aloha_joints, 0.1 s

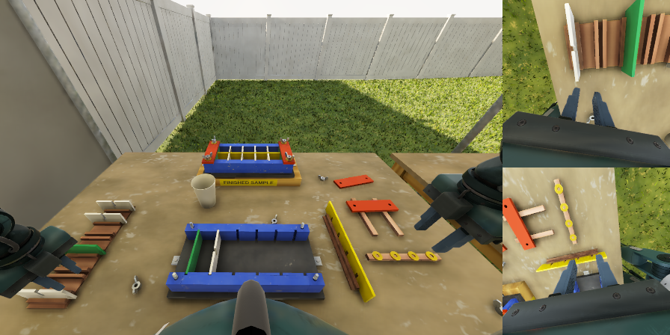R joints 133 93 -119 131 -83 101 -50, 298 -367 217, 1 0 -100, -100 0 -1, 36. L joints 106 106 -118 128 -101 83 95, 266 431 95, 0 0 -100, 95 -32 0, 25. Torso joints 457. Base. Head 0 38. Camera 116 0 535, 79 0 -62, 0 -100 0
[1.855, 1.855, -2.053, 2.231, -1.758, 1.457, 1.656, 0.23, 2.322, 1.624, -2.085, 2.294, -1.445, 1.761, -0.874, 0.33, 0.457, 0.000, 0.000, 0.000, 0.000, 0.663]

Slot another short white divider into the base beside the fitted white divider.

[1.838, 1.920, -2.023, 2.135, -1.751, 1.452, 1.649, 0.23, 2.322, 1.624, -2.085, 2.294, -1.444, 1.761, -0.874, 0.33, 0.457, 0.000, 0.000, 0.000, 0.000, 0.663]
